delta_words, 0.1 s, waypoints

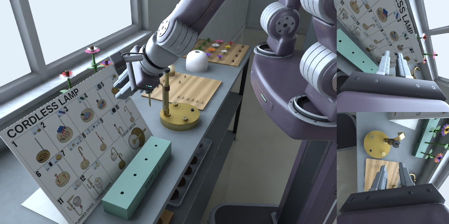R 39 315 921, -29 96 2, -96 -29 1, 32. L -118 324 597, -61 72 34, -22 -56 80, 20. Base. Camera 1421, 0 55 84, 100 0 0

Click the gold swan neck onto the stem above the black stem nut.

R right 2 down 1 away 7 tipaway 0 L right 2 up 2 away 8 tipaway 0 B491453467
